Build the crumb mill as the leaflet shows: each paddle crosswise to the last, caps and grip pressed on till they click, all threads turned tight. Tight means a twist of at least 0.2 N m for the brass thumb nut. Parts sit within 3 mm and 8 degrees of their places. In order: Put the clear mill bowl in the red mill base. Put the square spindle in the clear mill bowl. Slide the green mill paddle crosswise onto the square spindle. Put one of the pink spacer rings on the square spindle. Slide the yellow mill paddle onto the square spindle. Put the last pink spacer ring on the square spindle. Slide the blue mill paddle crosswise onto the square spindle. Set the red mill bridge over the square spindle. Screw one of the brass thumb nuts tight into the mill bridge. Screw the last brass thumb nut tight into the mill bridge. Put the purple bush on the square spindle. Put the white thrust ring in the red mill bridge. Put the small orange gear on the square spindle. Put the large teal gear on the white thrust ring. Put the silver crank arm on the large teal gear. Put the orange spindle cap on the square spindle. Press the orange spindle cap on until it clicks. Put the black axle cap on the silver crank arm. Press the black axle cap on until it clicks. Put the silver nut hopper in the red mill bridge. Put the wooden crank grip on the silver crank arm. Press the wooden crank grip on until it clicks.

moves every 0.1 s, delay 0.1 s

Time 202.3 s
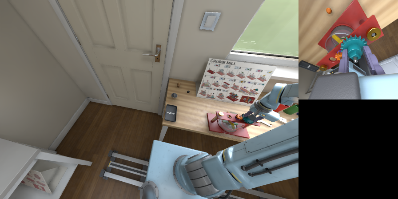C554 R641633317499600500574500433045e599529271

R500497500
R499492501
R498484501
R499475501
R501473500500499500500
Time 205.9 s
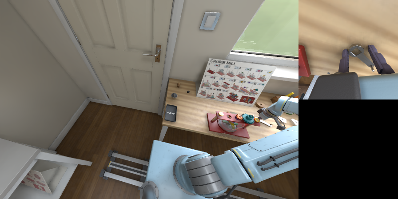C554 R689667326500600500594500535045e640572277

R500500500500499500460
R500500500500499500460
R500500500500500500460
R500500500500500500461
hold
hold
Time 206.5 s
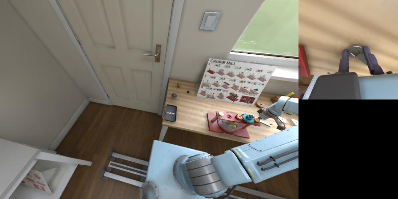C554 R689667326500600500593500536033e640572277

R500499500
R500492500500501500500
R500482500500502500500
R498473500500504500500
R496468499500506500500
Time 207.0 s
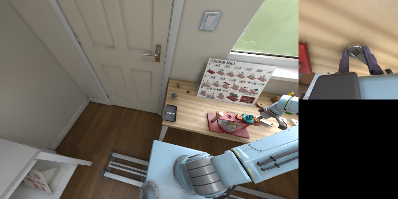C554 R688662326500600500594500534033e638568276

R488469498500510500500
R480473497500515500500
R470472496500520500500
R462469494500524500500
R458467493500526500500
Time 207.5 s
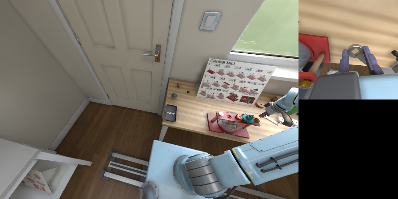C554 R678646325500600501600500507033e626551274

R456465494500528501500
R456465494500528501500
R456466493500527501500e458467492
R457467493500526501500e459471491
R463472495500523501500
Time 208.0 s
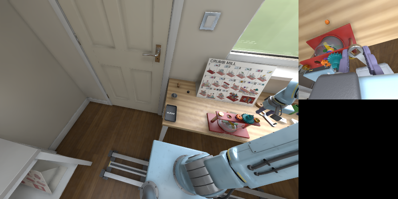C554 R655627321501600501590500456033e604532270

R471478496500519500500
R479486497500514500500
R488498498500509501500
R494506499499505501500
R498506500
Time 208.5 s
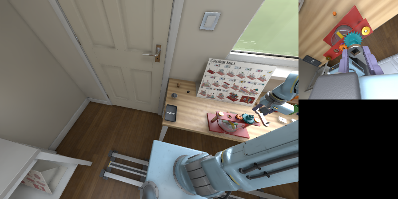C554 R642620319500600501574500433033e594526269

R499503500500501500500
hold
hold
hold
R498503497500502500500
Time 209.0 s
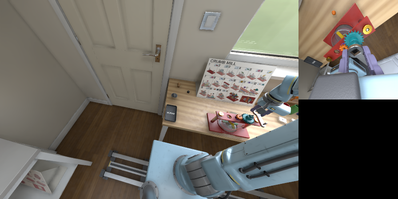C554 R642621319500600500573500432033e594526269

R495507495500503500500
R496510496
R499511499
R500511500
R500510500
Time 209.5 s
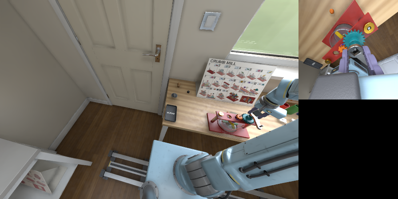C554 R640626318500600500571500430033e595527269

R500508500503501499500
R501506500506501498500
R500507499507500499500
R500508499506500500500
hold
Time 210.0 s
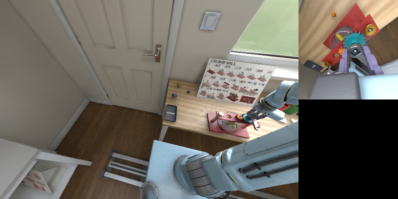C554 R641627318504600509571503430033e594526267

hold
R500502499499500502500
R500495499497499503500
R500489500496499502500
R501485501495499501500
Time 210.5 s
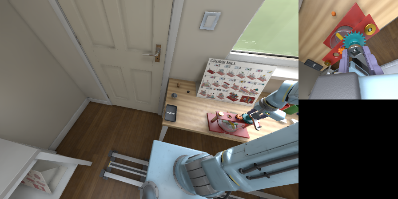C554 R641625317502600505572503430033e593526267

R502488503496499501500
R504492505497500501500
R503496504498500501500
hold
hold
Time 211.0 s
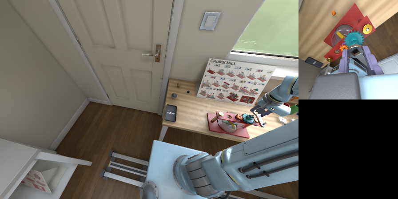C554 R642621319500600500572500431033e594526269

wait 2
R498502498501500501500
R496506496502499503500
R497509496
R499511499
R500511500
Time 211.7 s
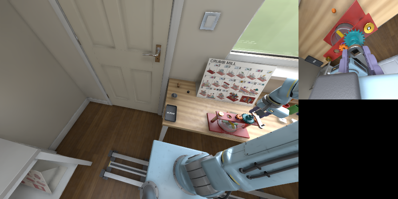C554 R641624318497600502573504432033e595527268

R500510500501500500500
R500508500503500499500
R500506500505500498500
R500503500506500498500
R500503499506500499500
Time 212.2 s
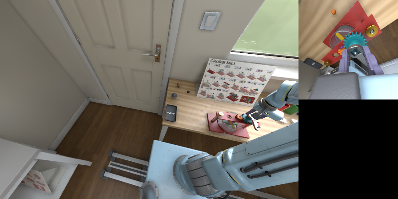C554 R641628318499600508573506432033e596527267

hold
hold
hold
R500500500501500500510
R500500500501500500509
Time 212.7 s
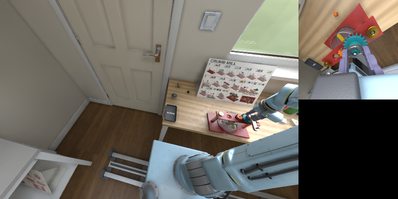C554 R641629318500599512573509432033e596527266

hold
hold
R500497500
R499492501
R498485501
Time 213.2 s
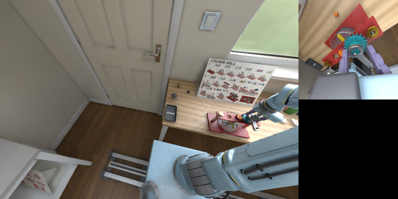C554 R641628318500599513573509432042e595526265

R499478501499501500500
R500480503499502500500
R502490509499503500500e501500501
R504502518498504500500
R506511528496506500500
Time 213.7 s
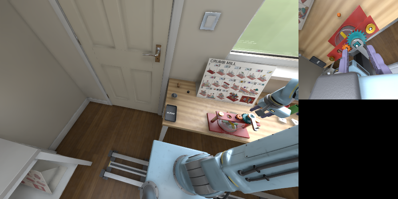C554 R641620321500599511570508429042e594526267

R506521533496507500500
R506531531497508501500
R506541528497507501500
R505549526497506500500
R505552524497506500500
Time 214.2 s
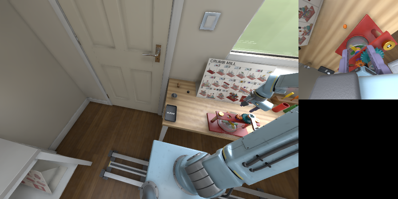C554 R644636337500600504561503421042e606538284

R504550521497506500500
R503540515498505500500
R501527507499503500500
R501514502
R500506500
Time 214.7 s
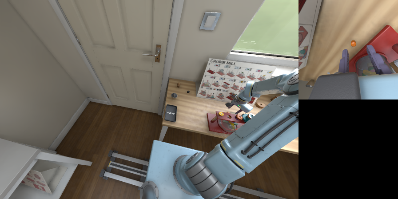C554 R645658345500600500554500416042e613549296

hold
R500500500
hold
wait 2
R498504498500500500485
R497510495
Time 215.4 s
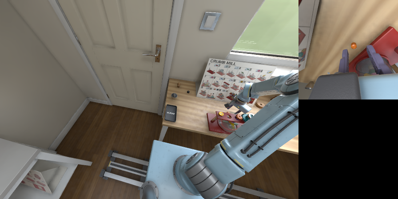C554 R645659345500600500554500416042e613550296

R498515496
R499516497
R500513498
R501509498e505505500
R501504499e504503498
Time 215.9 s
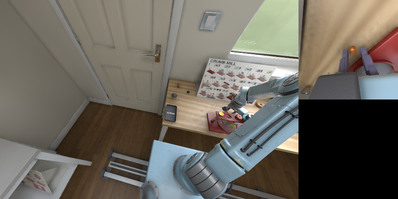C554 R645666343500600500554500416027e615553298

hold
hold
R500500500500500500473
hold
hold
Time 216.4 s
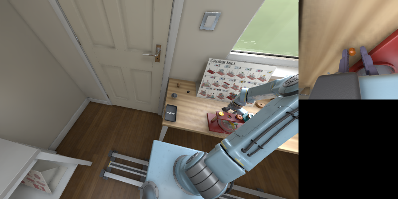C554 R645666343500600500554500416023e616553298

hold
hold
hold
R500498500
R500492500
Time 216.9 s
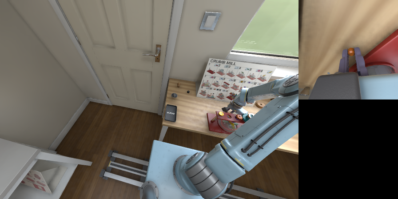C554 R645666343500600500554500416015e616553297

R500483500500501500500
R500471500500502500500
R500460500500502500500
R500452499500503500500
R499447499500503500500
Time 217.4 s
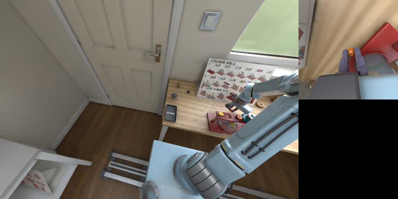C554 R645652343500600500552500414014e609544292

R497450495500503500500
R495456490500504500500
R491465480500506501500
R487472472500508501500
R484481466500509500500
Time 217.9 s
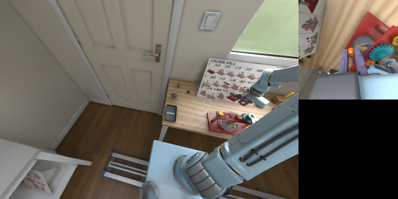C554 R642628336500600501544500410014e597531281

R483488466499509500500
R486493470499507500500e483487480
R490497478500505500500
R495504486500504501500
R497508493
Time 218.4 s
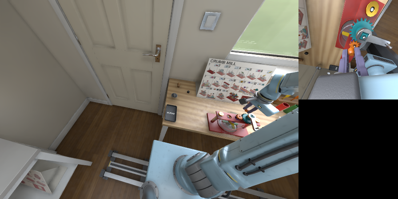C554 R635623321500600500531500405014e589525272

R499508498
hold
hold
hold
hold
R497506499
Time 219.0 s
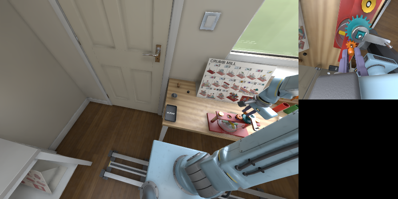C554 R634625320500600500530500405014e589525272

R494512498
R494514498
R497513499
R499511499
R500509499
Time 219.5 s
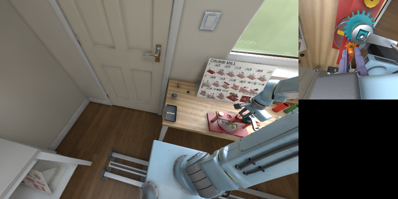C554 R632631319500600500530500405014e591526274

R500506500
hold
hold
R500501500500500500510
R500501500500500500509
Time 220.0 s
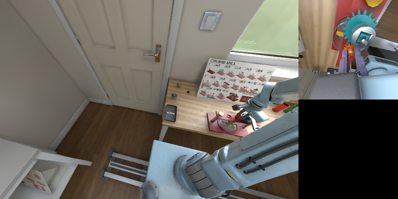C554 R632633319500600500530500405014e592527274

hold
hold
R500499500
R500495501
R500491502
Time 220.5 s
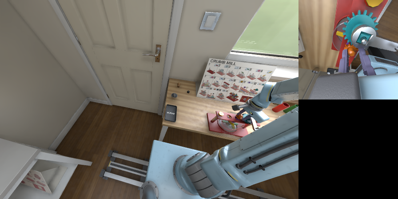C554 R632632319500600500530500405024e591526274

R500489499
R501491495
R502497492
R502503492
R502507495
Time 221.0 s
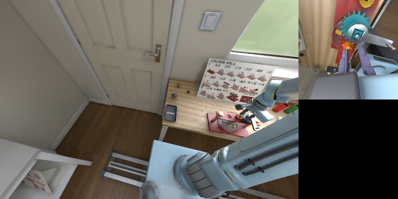C554 R633630317500600500530500405024e589525272

R501509498
R500513499
R500516499
R500516499
hold
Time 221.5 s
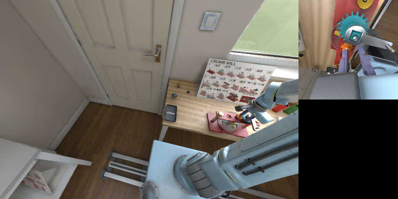C554 R633630317501600501530501405024e590525272

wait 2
R500508498498500501508
R500499498
R500490500499500500500
R499482502
R495486508
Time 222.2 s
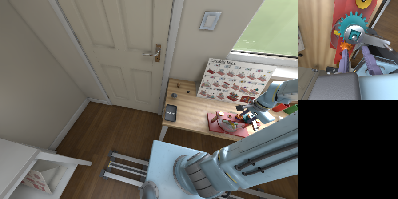C554 R633627316500600500530500405032e587524271

R491495515
R484500526
R479502535
R473503545
R470504551
